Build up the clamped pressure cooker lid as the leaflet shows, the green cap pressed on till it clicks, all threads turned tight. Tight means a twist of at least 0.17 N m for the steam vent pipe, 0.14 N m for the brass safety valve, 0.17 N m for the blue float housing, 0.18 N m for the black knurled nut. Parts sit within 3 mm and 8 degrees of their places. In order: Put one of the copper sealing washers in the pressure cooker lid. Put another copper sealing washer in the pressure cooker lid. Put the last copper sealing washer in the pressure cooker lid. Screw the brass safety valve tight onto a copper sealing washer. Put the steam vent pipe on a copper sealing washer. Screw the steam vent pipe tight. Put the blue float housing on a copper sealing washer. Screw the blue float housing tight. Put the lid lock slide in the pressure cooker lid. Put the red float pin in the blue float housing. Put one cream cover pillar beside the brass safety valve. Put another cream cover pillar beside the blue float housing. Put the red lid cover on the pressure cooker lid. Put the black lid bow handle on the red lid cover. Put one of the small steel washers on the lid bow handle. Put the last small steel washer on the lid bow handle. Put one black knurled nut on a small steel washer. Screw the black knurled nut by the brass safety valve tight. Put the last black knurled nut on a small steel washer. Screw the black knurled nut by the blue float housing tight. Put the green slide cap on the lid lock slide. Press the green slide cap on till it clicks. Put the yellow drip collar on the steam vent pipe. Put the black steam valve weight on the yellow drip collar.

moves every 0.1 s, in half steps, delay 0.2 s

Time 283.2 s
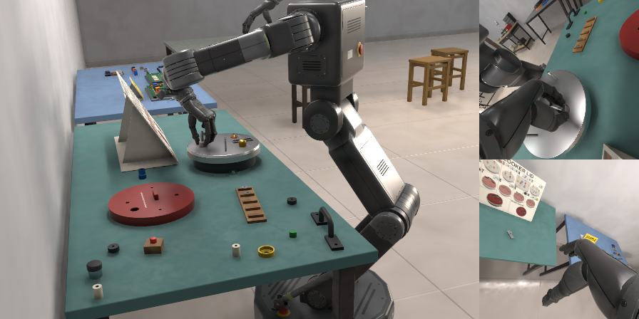C520 R517564798500600500401500513096t515488623i521606624m504606625r487607622l472604602e612546804 L463633661501600500414500551014t520468624i524437626m505442624r490457556l478458551e459563606

L499496494500508502500
L499496494500524502500
L499496494500528502500t493467484
hold
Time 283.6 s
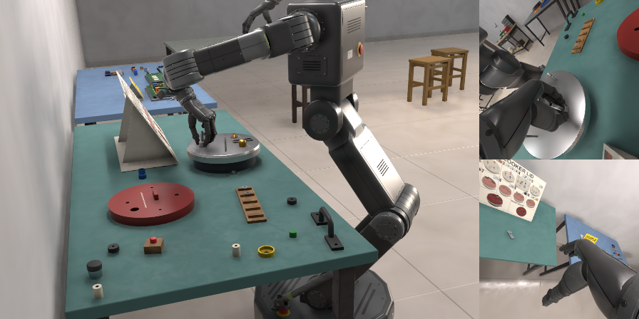C520 R517564798500600500401500513096t515488623i521606624m504606625r487607622l472604602e612546804 L463633661501600500416500554013t520467624i523437626m504442624r490457556l478458551e459563606

hold
Lt491467484i497524490
hold
L499496494500506500500
L499496494500518500500
